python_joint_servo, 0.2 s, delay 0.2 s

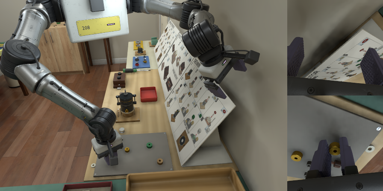R joints 77 17 -121 68 91 -53 -136, 573 -121 837, 0 1 -100, 18 -98 -1, 18. L joints 83 18 -82 56 46 -107 -139, 702 253 1131, 11 60 -79, 21 -79 -57, 94. Torso joints 522. Base. Camera 1088 -167 1415, -79 30 -53, 38 92 -5
right.servo_j([1.346, 0.292, -2.105, 1.182, 1.588, -0.933, -2.377])
right.gripper.move(0.018)
left.servo_j([1.456, 0.314, -1.425, 0.972, 0.806, -1.872, -2.420])
left.gripper.move(0.094)
torso.move(0.522)
base.move(0.000, 0.000, 0.000)

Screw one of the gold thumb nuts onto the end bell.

right.servo_j([1.493, 0.351, -2.165, 1.604, 1.259, -0.867, -2.095])
right.gripper.move(0.000)
left.servo_j([1.457, 0.314, -1.425, 0.972, 0.806, -1.873, -2.421])
